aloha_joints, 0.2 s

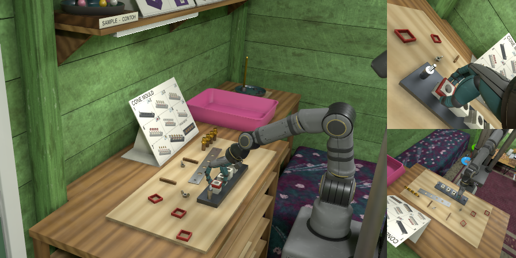R joints -92 13 -92 126 31 20 -22, 471 38 67, -1 0 -100, 100 1 -1, 38, tips 12 13 104, 18 63 105, 3 63 105. Torso joints 424. Base. Camera -1 1325 854, 38 -84 -39, -90 -43 5
[-1.605, 0.220, -1.604, 2.190, 0.539, 0.354, -0.387, 0.47, 0.012, 0.013, 0.104, 0.018, 0.063, 0.105, 0.003, 0.063, 0.105, 0.424, 0.000, 0.000, 0.000]

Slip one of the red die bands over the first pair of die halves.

[-1.618, 0.221, -1.621, 2.186, 0.537, 0.362, -0.386, 0.52, 0.012, 0.011, 0.104, 0.018, 0.066, 0.105, 0.003, 0.066, 0.105, 0.424, 0.000, 0.000, 0.000]
